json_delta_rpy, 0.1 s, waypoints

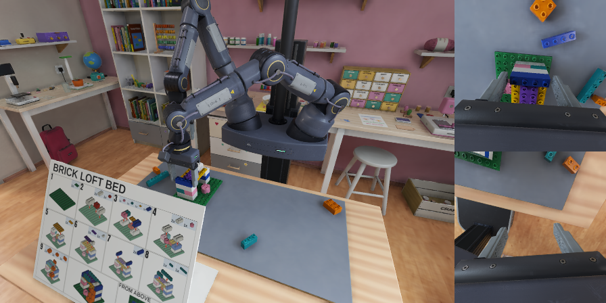R 290 -341 130, 0 0 -100, 34 -94 0, 77. L 500 -204 91, 0 0 -100, -1 -100 0, 74. Base. Camera 994 162 557, -79 -33 -51, -39 92 0

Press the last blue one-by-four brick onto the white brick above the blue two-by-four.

{"right": {"position": {"x": 0.0, "y": -0.1, "z": -0.4}, "rotation": {"roll": 0.0, "pitch": -0.1, "yaw": -0.4}}, "left": {"position": {"x": 0.4, "y": 0.4, "z": 0.2}, "rotation": {"roll": 0.2, "pitch": 0.0, "yaw": 0.3}}, "base": {"forward": 0.1, "left": 0.1, "turn_left": 0.0}}
